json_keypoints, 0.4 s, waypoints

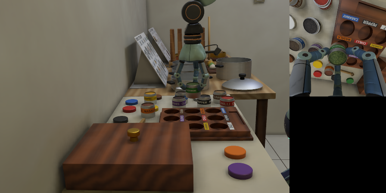R 372 40 118, 0 -1 -100, 17 99 -1, 47, tips 0 -32 146, 27 16 146, -27 15 146. Base. Camera 299 1046 367, 23 -93 -27, -97 -23 -6
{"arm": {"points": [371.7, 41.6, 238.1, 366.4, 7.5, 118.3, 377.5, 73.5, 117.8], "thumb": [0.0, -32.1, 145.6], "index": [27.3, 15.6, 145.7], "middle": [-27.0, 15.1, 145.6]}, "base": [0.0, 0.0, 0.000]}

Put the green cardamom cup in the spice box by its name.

{"arm": {"points": [424.5, 194.1, 221.4, 420.7, 168.6, 101.3, 429.3, 219.9, 101.5], "thumb": [0.0, -15.1, 139.1], "index": [3.7, 2.3, 134.1], "middle": [-4.0, 4.5, 136.1]}, "base": [-0.2, -0.1, 0.000]}
